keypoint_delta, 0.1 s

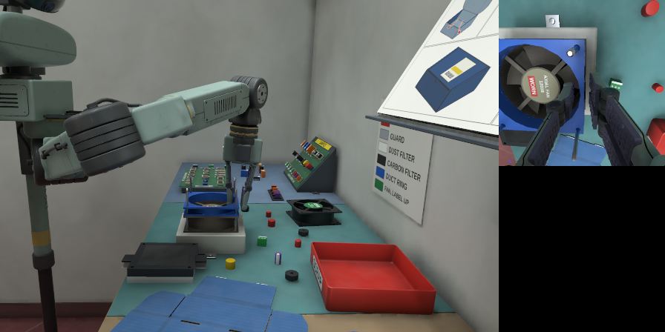R -20 262 861, -7 100 0, 100 7 7, 19. Base. Camera 366, 1 21 98, 100 -3 0

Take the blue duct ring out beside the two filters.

R500500500519501501481498499 B500500500
